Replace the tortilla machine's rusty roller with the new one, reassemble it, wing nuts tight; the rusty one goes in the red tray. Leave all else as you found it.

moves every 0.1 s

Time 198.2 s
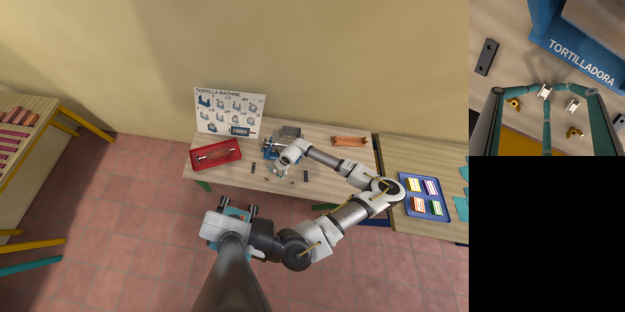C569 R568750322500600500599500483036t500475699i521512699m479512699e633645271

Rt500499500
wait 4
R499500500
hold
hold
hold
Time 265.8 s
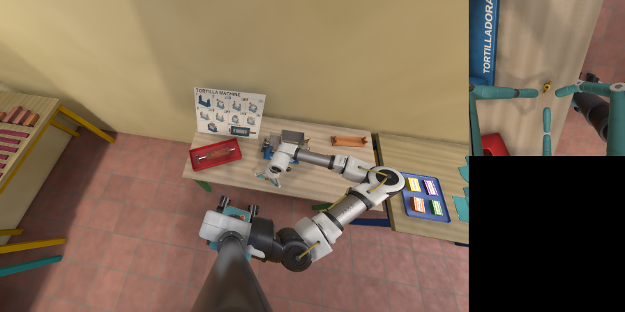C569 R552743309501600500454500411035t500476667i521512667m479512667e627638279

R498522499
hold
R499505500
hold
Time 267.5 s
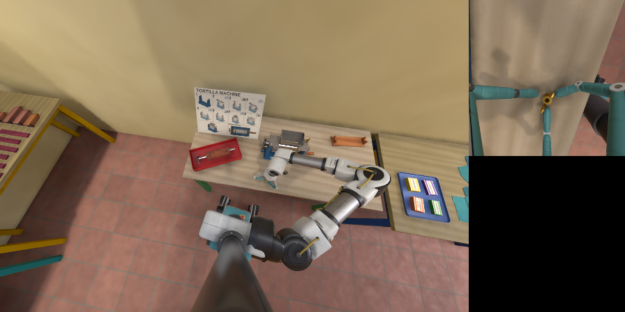C569 R553760309500600500453500412035t500476667i521512667m479512667e626646282

hold
Rt500505500i496497500m504498500
Rt500505500i496498500m504498500
Ri496498500m504498500
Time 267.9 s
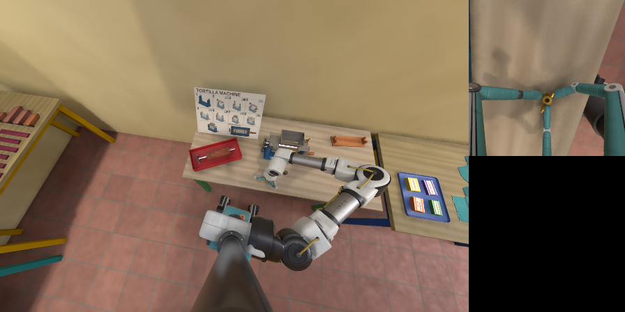C569 R553760309500600500453500412020t500484667i515508667m485509667e626646282

Rt500504500i496498500m504498500
Rt500504500i496498500m504498500
Rt500501500i496498500m504498500
Ri499499500m500499500
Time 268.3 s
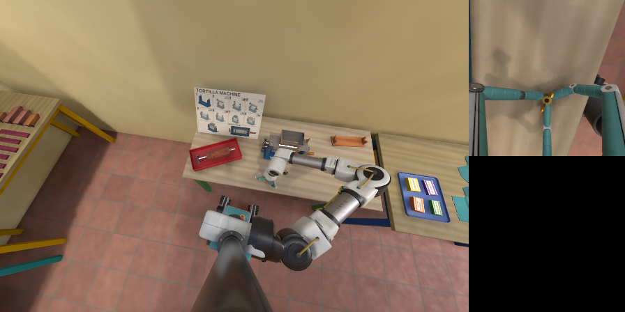C569 R553760309500600500453500412014t500486668i512507668m489507668e626646282

Rt500503498i497498498m502498498
Rt500506497i495496496m505497497
hold
Ri495496497
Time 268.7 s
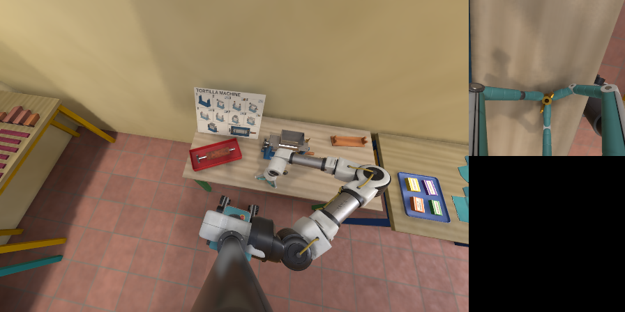C569 R553760309500600500453500412012t500487667i511507667m489506667e626646282

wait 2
R499490500
R499479500
R499462501
R499449501500499499500e504472487
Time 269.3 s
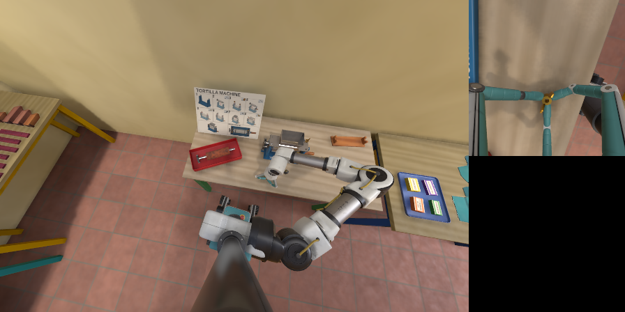C569 R553755309500600500453500412012t500487667i511507667m489506667e627644281

R499439505
R499434508
R499433512500499499500
R500433516e502470485
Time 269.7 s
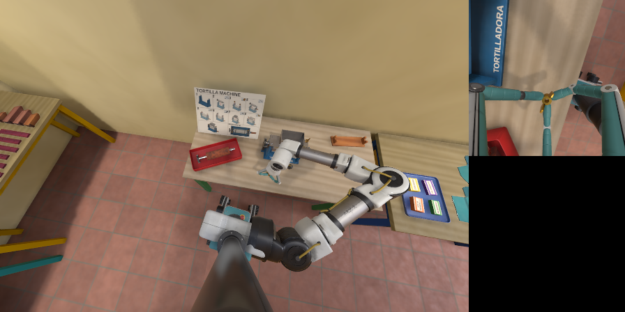C569 R553736312501600500454501411012t500487667i511507667m489507667e628633277

R500435523500498499500e497471491
R500438530e495474495
R501444539500498499500e490478503
R501452546e489483508
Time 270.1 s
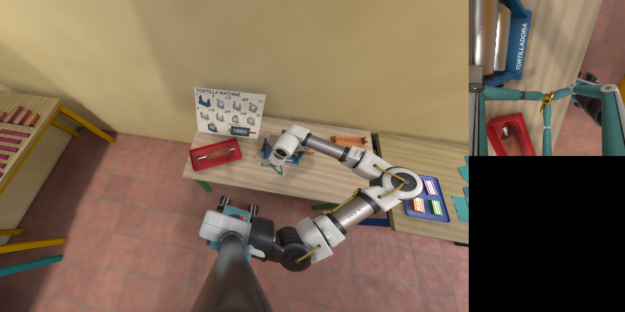C569 R554716321501600500455501411012t500487667i511507667m489507667e626624275

R502462554500499499500e484489517
R502473560500498499500e482493522
R503485563
R503496561
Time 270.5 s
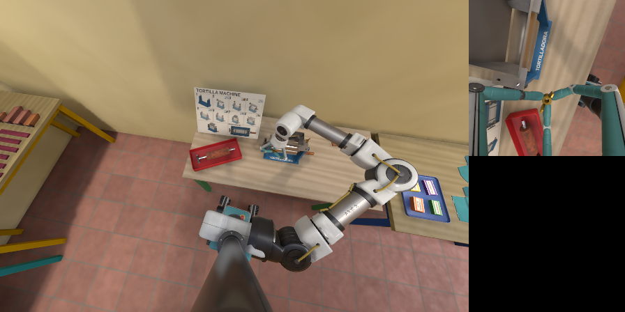C569 R555707336502600500456501410012t500487667i511507667m489506667e620621282

R503508550501499499500i496495498m504497498
R502517537
R501519521
R500516510
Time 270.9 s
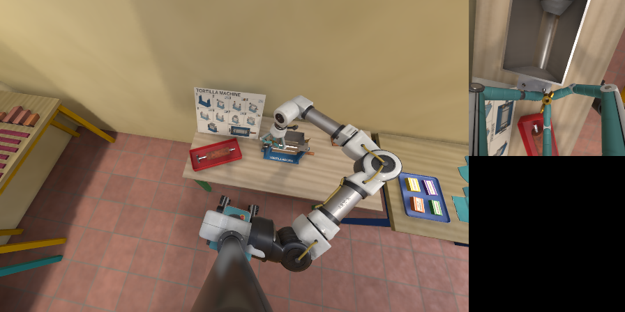C569 R556710352503600500458501409012t500487667i511506667m490506667e615624289

R499509503
hold
R499501499501500500500
hold
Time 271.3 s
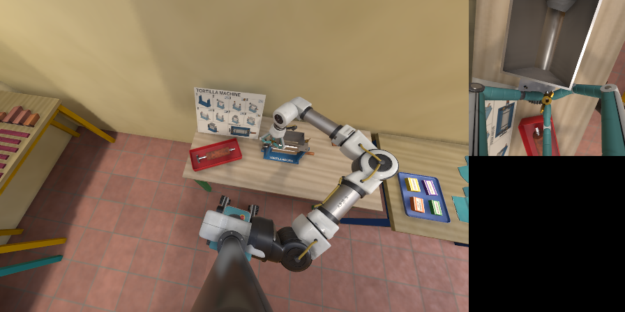C569 R556713353503600500458502409012t500487667i511506668m490506667e615625290

hold
hold
hold
R498500499
R498502499500500501500
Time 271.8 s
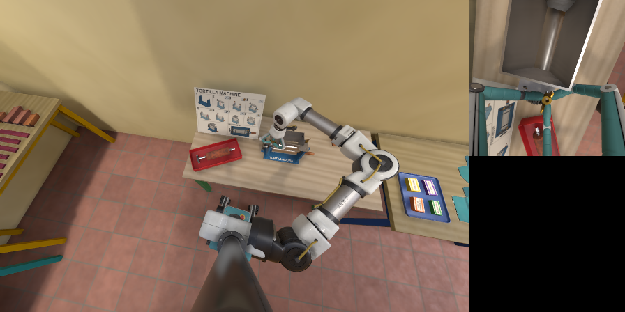C569 R556713353503600501458502409012t500487667i511506668m490506667e616625290

R498504499
R498505500
R498506500
R498506500
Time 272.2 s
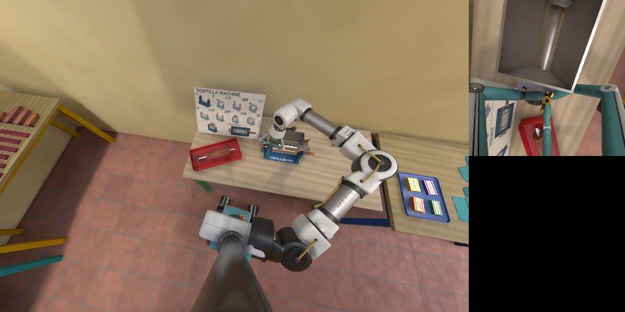C569 R556715353502600501458501409012t500487667i511506667m490506667e616627290

R499506499
hold
hold
Ri495495496m503497498
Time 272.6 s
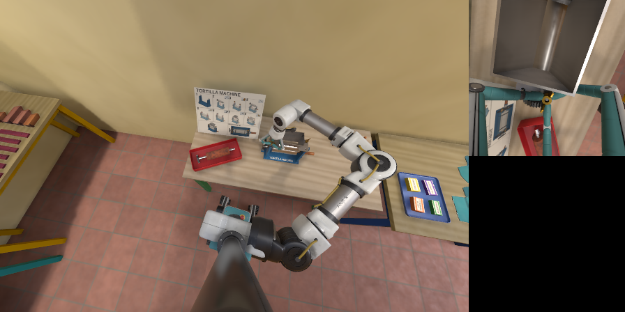C569 R556716353502600501458501409013t500486667i512506667m490507667e616627290

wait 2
Rt500503498i497497498m502498499
Rt500501500i499500500m501500500
Rt500499500i501500500m499500500
Rt500498500i501501500m499501500
Rt500498500i502501500m498501500
Rt500497500i503501500m497501500
Rt500494500i506503500m493503500
hold
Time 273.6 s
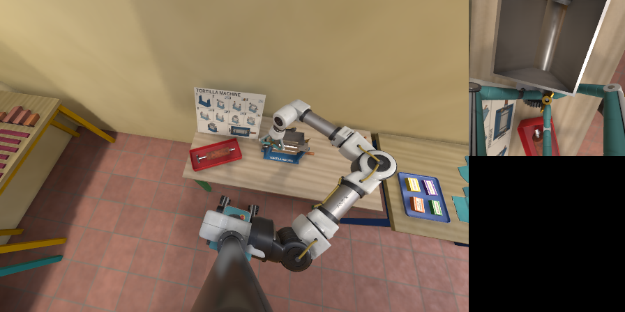C569 R556716353502600501458501409022t500482667i515509668m486509667e616627290

hold
hold
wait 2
R498490499
R498480499
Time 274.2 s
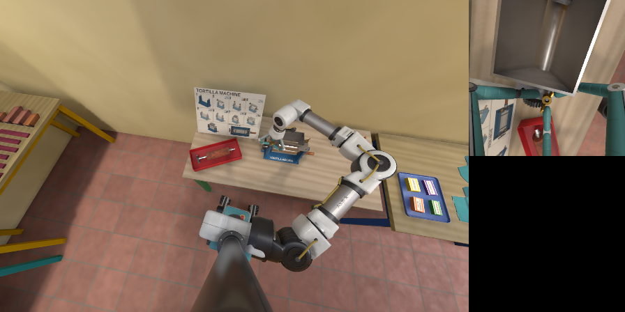C569 R556716353502600501458501409030t500479667i519510668m482511667e616627290

R498466499
R499457499e499482493
R499454500e498481493
R499457500e497482494
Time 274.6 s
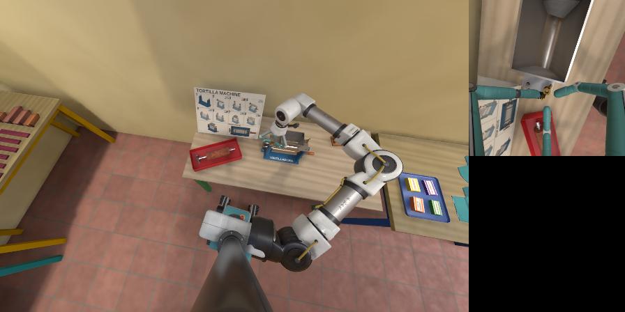C569 R556705353501600501458502409030t500479667i519510668m482511667e615622288

R498467499e498487495
R498476499
R498486499
hold
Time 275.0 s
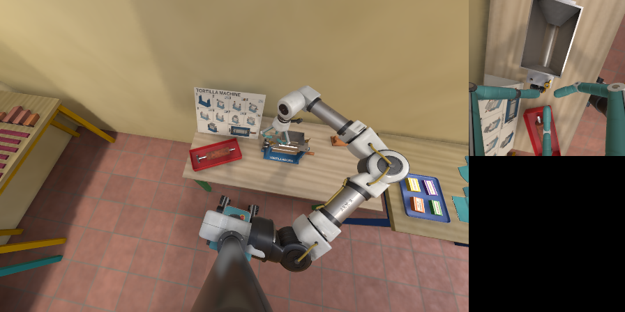C569 R556696353502600501458501409030t500479667i519510668m482511667e615618287

hold
hold
hold
Rt500504504i498500504m501499504
Rt500521515i493498520m504497520
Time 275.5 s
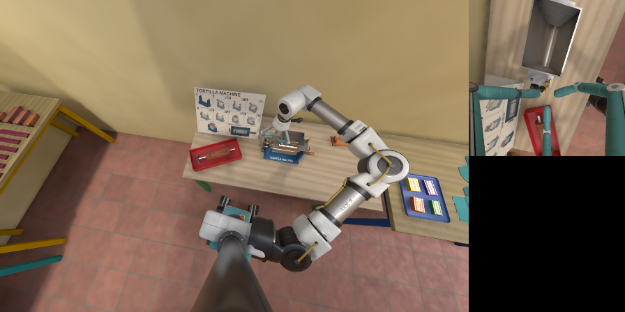C569 R556695353502600501458501409028t500481670i518511671m482510670e614618287

Rt500545521i489498536m513492537
Rt500565514i480495536m516490536
Rt500574493i481495522m517490522
Rt500555483i486496506m511493506
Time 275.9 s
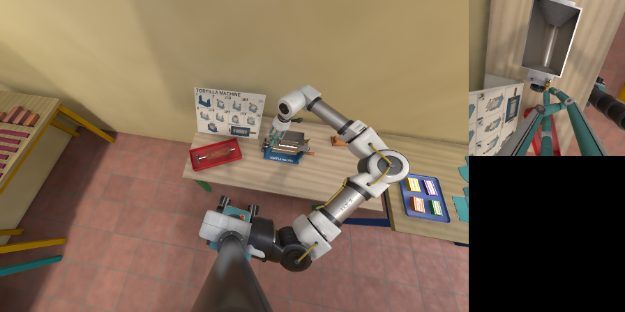C569 R556695353502600501458501409037t500561686i502509713m494501713e614618287

Ri495498500m505497501
Rt500505496i498498498m498502500
Rt500483511i501496489m500503490
Rt500452523i506496466m496505466
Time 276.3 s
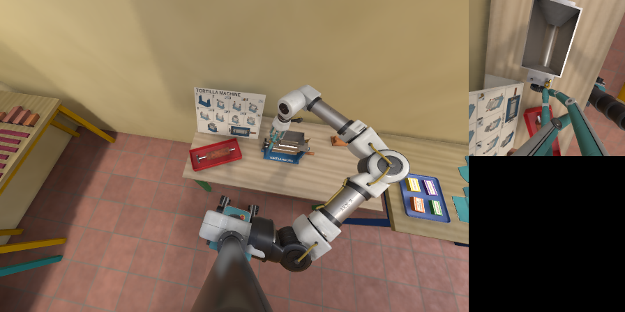C569 R556695353502600501458501409038t500566683i499507706m499496706e614618287

Rt500435521i512500444m491509443
Rt500449512i512501452m488511453
Ri509501472
Rt500488502i504503491m496506492
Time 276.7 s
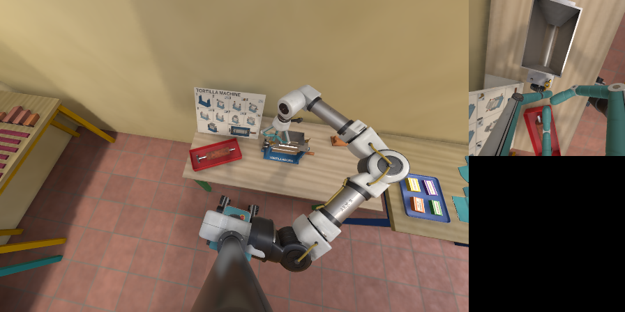C569 R556695353502600501458501409009t500507700i511507652m489506652e614618287

Rt500492500i503501494m497502494
Ri502501494m498501494
R497496497503501499500i500500495
R494491494509505496500
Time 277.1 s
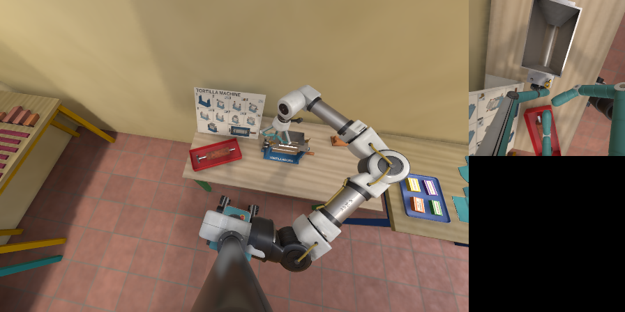C569 R556695353502600502457503410008t500500699i514508646m486508646e614618287

R490491489516510491500
R486499485523514487500
R485513484526516484500
R486527487526516483500
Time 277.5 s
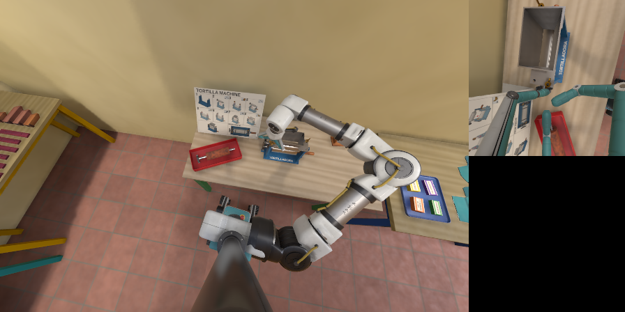C569 R553696351518595524447530421008t500500699i514508646m486508646e613610284

R490533491522514486500
R493533495514509491500e477494518
R497527498
R499520499
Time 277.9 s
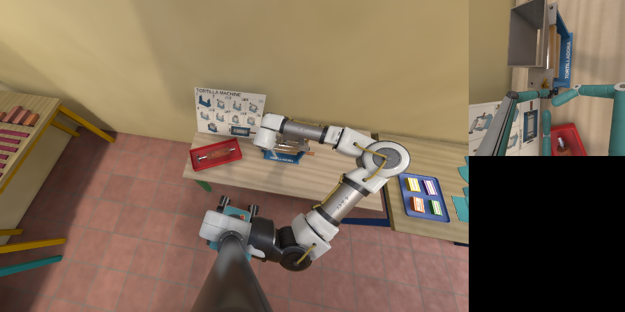C569 R553705350530588536444547432008t500500699i514508646m486508646e605607289

R500512499
R499506499
hold
hold
hold
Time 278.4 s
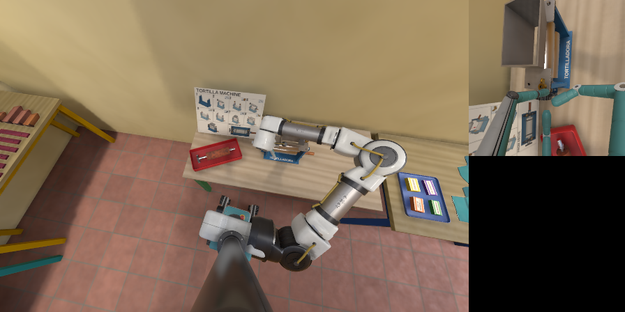C569 R553708350530588536443547432008t500500699i514508646m486508646e605608291

R495499510
R493499520
R502499526
R514500525t500499501
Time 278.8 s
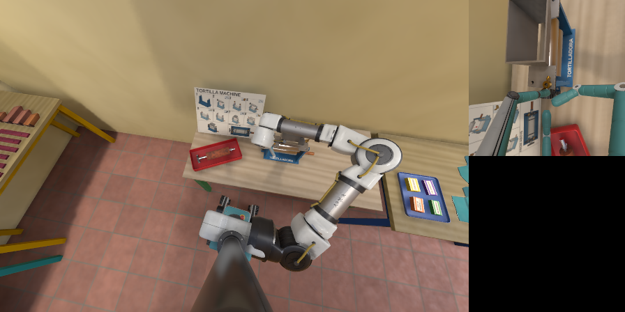C569 R552708354530588536443547432010t500503698i514508646m486508646e603609293

R527500511t500497502
R531500494t500495502
R522499476t500496502e524499477
R507499467t500496501e515494482
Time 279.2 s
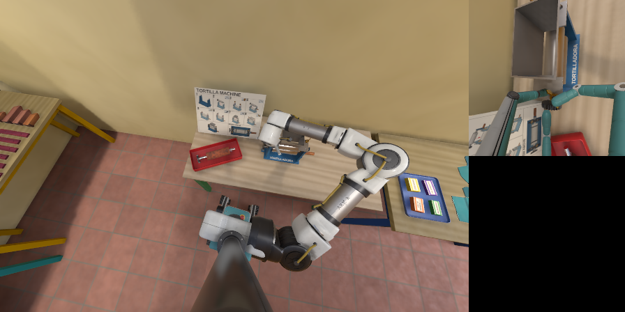C569 R560708355530588536443547432008t500499700i514508646m486508646e610611288

R486499470
R471499481
R466499500t500503499
R469499517t500505499
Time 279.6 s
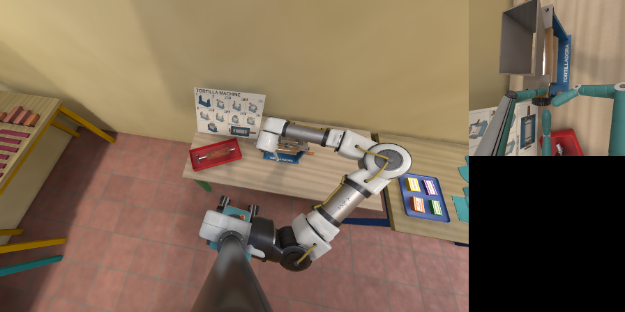C569 R555708348531588536444547432011t500495701i514508646m486508646e606608289

R484499530t500506498
R501500534
R521500523
R532499506e525505481
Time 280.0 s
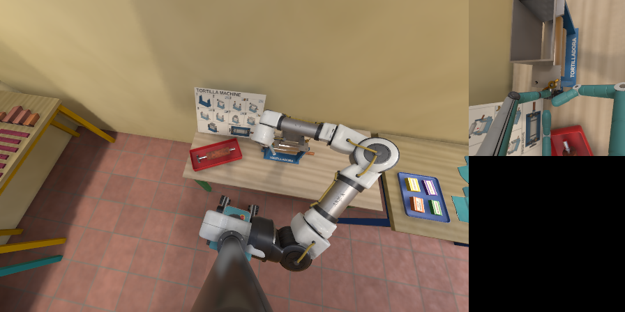C569 R553708357531588535444547432011t500504698i514508646m486508646e604610293

R530499486t500496502e527499475
R518499471t500495502
R498499467
R480499471
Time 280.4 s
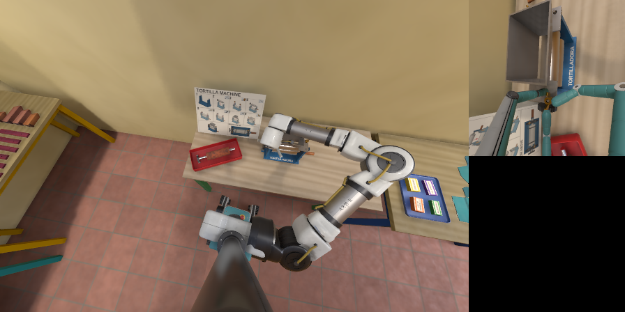C569 R560709351530588536443547432010t500497701i514508646m486508646e610610286

R468499489
R465499506t500503499
R476499523t500505499
R489499535t500504499
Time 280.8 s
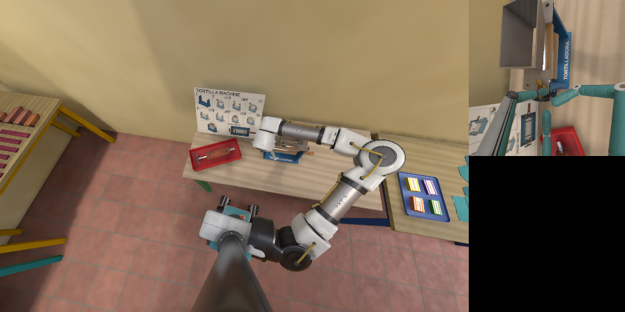C569 R551708351531588536443547432008t500500700i514508646m486508646e603609293

R511500530e507507499
R527499517t500498500e520506487
R532499497t500496501e527503478
R527499480t500495502e528501475
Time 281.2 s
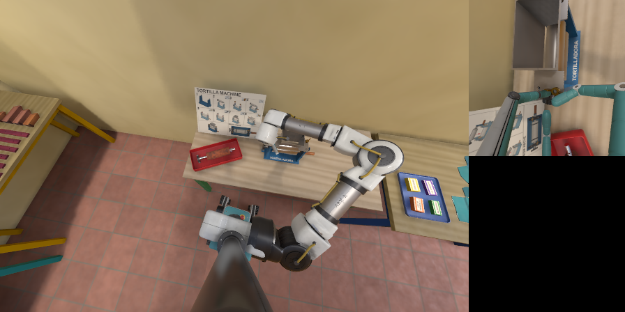C569 R558709357530588536443547432010t500503698i514508646m486508646e607611290

R509499469t500495502e517497482
R491499467e503496494
R474499478e488494508
R465499494e477496519
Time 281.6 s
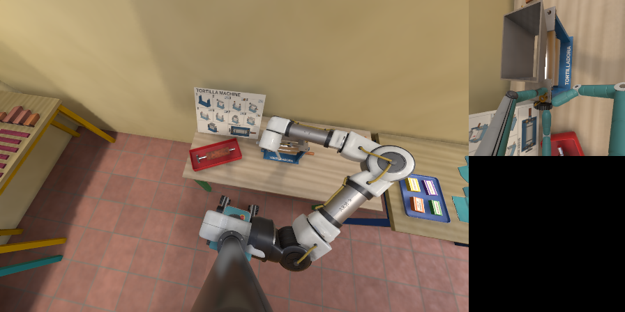C569 R558709349530588536443547432011t500495702i514508646m486508646e609609287

R469499514t500505498e477500521
R480499529e483505518
R499500533t500503499e497508508
R517499527e513508495
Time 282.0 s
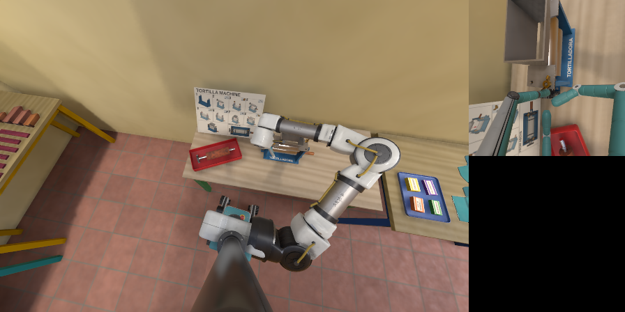C569 R551709355530588536443547432010t500503699i514508646m486508646e602609293

R530499508e525506483
R532499490e530504476
R520499474t500496501e523500478
R503500466t500496502e514497485
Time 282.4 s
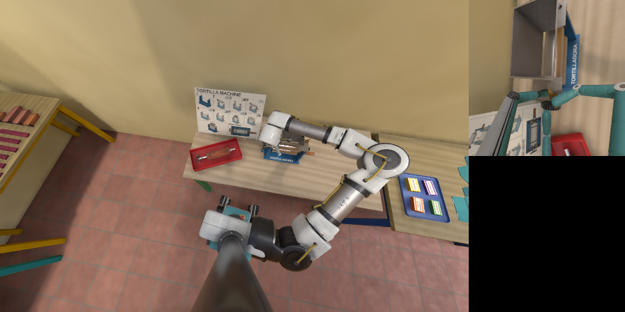C569 R560709355530588536443547432008t500500699i514508646m486508646e610611288

R483500471t500498501e497495500
R469499483e482494513
R466499503t500503499
R472499521t500505498
